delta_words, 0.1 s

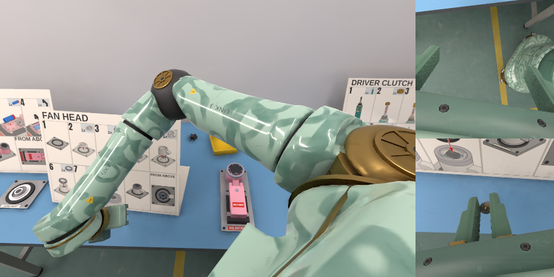R -250 512 226, -8 88 47, 98 -1 17, 14. L -367 363 17, 11 90 42, 93 5 -36, 110. Base. Head -48 44. Camera 584, 0 69 72, 100 0 0

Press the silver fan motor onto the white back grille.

R left 37 up 16 away 6 ccw 8 close 14 L right 0 B500500500 E501500
